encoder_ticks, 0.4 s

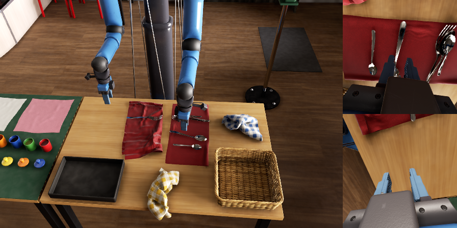R joints 0 -16 113 0 -97 -90, 339 -215 90, 1 0 -100, 100 0 1, 41. L joints -2 8 85 0 -93 -95, 486 199 71, 0 -1 -100, -99 12 0, 24. Torso joints 786. Base. Camera 1457 268 1156, -69 -9 -72, -10 99 -3
2048,1870,3330,2050,947,1024,41,2025,2138,3013,2054,993,966,24,786,0,0,2048

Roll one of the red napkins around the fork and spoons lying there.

2048,1870,3331,2050,947,1024,41,2052,2157,2946,2052,1039,931,24,786,0,0,2048
